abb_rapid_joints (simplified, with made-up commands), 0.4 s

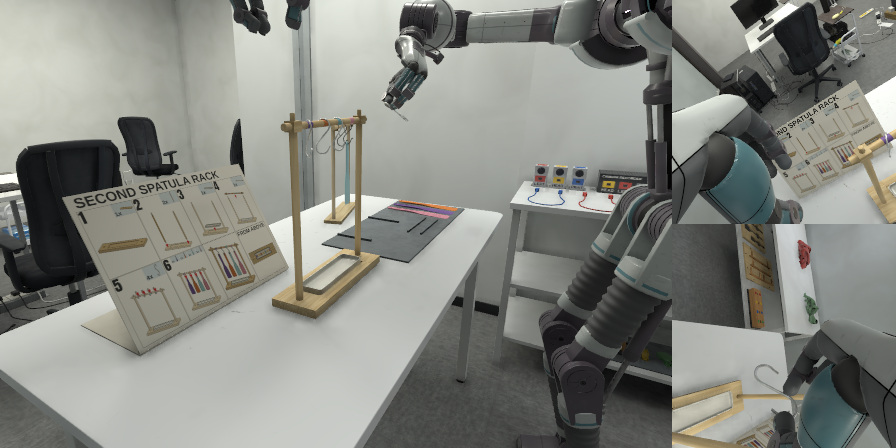R joints 106 32 -97 117 85 -39 -40, 567 136 405, 51 20 -83, -44 90 -5, 10, tips 24 35 134, 26 77 136, 9 54 82. L joints 104 78 -76 95 90 -71 4, 670 529 533, -2 0 -100, -97 25 2, 38, tips 21 -29 153, 29 -87 154, 6 -87 154. Torso joints 551. Base. Camera 420 1089 420, 27 -91 -30, -96 -28 -1
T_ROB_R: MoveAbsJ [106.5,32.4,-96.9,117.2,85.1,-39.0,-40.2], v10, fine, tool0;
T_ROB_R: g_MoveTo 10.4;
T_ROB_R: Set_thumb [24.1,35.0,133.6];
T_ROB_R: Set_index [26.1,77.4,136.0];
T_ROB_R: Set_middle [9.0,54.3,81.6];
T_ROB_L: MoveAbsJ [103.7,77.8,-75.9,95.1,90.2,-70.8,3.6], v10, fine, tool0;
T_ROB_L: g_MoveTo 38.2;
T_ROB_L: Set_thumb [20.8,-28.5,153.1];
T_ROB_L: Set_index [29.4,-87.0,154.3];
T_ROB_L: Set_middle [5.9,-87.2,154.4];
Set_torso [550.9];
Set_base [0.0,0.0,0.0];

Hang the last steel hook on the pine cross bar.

T_ROB_R: MoveAbsJ [106.5,32.1,-97.1,116.2,88.5,-38.1,-46.5], v20, fine, tool0;
T_ROB_R: g_MoveTo 0.0;
T_ROB_R: Set_thumb [24.2,38.3,132.3];
T_ROB_R: Set_index [27.3,73.2,134.5];
T_ROB_R: Set_middle [8.9,54.3,81.4];
T_ROB_L: MoveAbsJ [103.6,77.7,-76.0,95.0,90.2,-70.7,3.6], v10, fine, tool0;
T_ROB_L: g_MoveTo 38.9;
T_ROB_L: Set_thumb [20.9,-28.9,153.2];
T_ROB_L: Set_index [29.4,-86.9,154.3];
T_ROB_L: Set_middle [6.0,-87.2,154.3];
Set_base [0.1,0.1,0.0];
